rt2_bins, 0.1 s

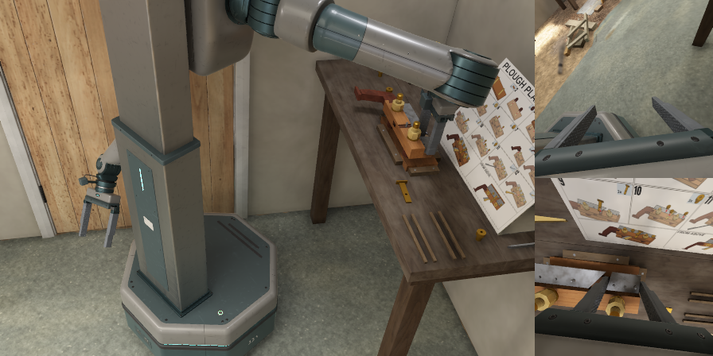R 460 -490 876, 0 0 -100, -60 -80 0, 71. L -256 251 392, -56 -31 -77, -17 95 -26, 128. Base. Camera -753 -1030 1845, 53 51 -67, 71 -70 3

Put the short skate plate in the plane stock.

0 128 128 128 128 128 128 83 128 128 128 128 128 128 0 128 128 128
